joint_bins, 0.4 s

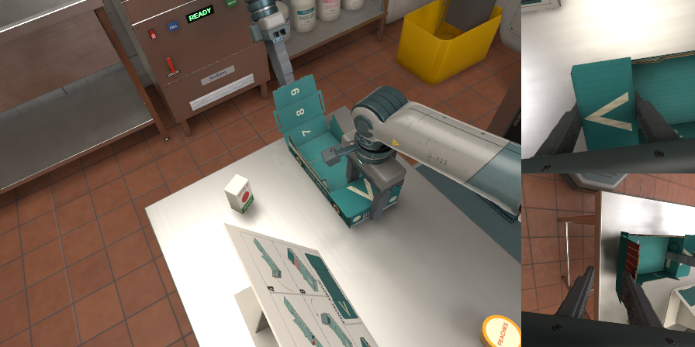R joints 76 63 -70 102 -72 80 -137, 580 -304 118, 1 49 -87, 9 87 49, 44. L joints 89 18 -97 97 88 -82 78, 588 19 21, 0 -1 -100, -2 -100 1, 71. Torso joints 644. Camera 895 316 692, -18 -58 -80, -88 46 -14

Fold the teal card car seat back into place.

132 109 125 139 113 126 155 191 128 128 128 128 128 128 128 131 128
